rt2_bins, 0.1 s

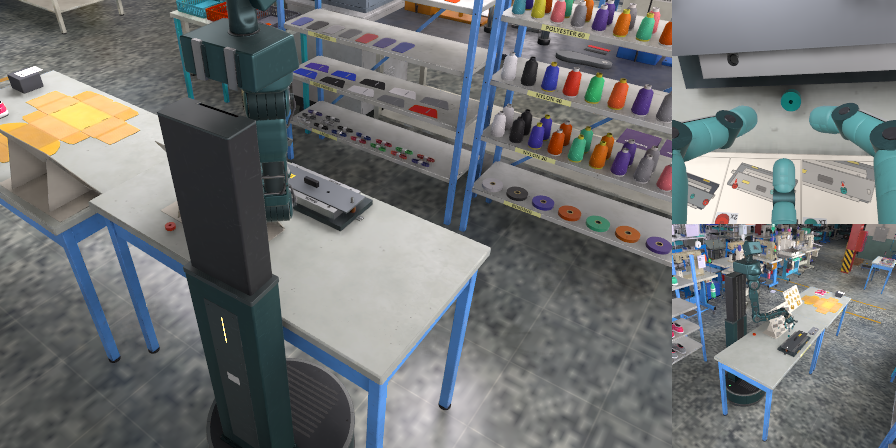R 374 267 104, 12 9 -99, -60 -79 -14, 46, tips 0 -32 152, 26 15 152, -27 16 153. Base. Camera -851 -827 1204, 65 44 -62, 56 -83 -1

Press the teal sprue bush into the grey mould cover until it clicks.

0 128 128 120 128 128 128 191 128 128 128 128 128 128 128 128 128 128 128 128
